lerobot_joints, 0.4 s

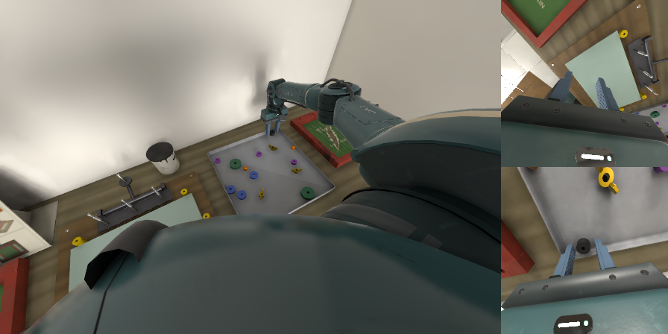R joints 71 37 -91 33 -88 70 -1, 574 -448 828, 0 -1 -100, 7 100 -1, 38. L joints 92 87 -85 129 -85 96 -92, 317 351 1044, -1 1 -100, 71 -71 -1, 45. Torso joints 446. Base. Head -31 53. Camera 93 -38 1366, 52 -31 -80, -51 -86 0
{"right_j1.pos": 70.9, "right_j2.pos": 37.4, "right_j3.pos": -91.1, "right_j4.pos": 32.8, "right_j5.pos": -88.1, "right_j6.pos": 70.5, "right_j7.pos": -0.5, "right_grip.pos": 34, "left_j1.pos": 91.6, "left_j2.pos": 86.9, "left_j3.pos": -85.0, "left_j4.pos": 129.3, "left_j5.pos": -85.5, "left_j6.pos": 95.8, "left_j7.pos": -92.5, "left_grip.pos": 41, "t1.pos": 446.1, "forward.pos": 0.0, "left.pos": 0.0, "turn_left.pos": 0.0, "pan.pos": -30.9, "tilt.pos": 53.0}

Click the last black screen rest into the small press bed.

{"right_j1.pos": 70.2, "right_j2.pos": 36.4, "right_j3.pos": -90.9, "right_j4.pos": 31.0, "right_j5.pos": -87.9, "right_j6.pos": 69.8, "right_j7.pos": -1.3, "right_grip.pos": 34, "left_j1.pos": 91.5, "left_j2.pos": 86.9, "left_j3.pos": -85.0, "left_j4.pos": 129.3, "left_j5.pos": -85.5, "left_j6.pos": 95.8, "left_j7.pos": -92.5, "left_grip.pos": 41, "t1.pos": 446.1, "forward.pos": 0.0, "left.pos": 0.0, "turn_left.pos": 0.0, "pan.pos": -30.9, "tilt.pos": 53.0}
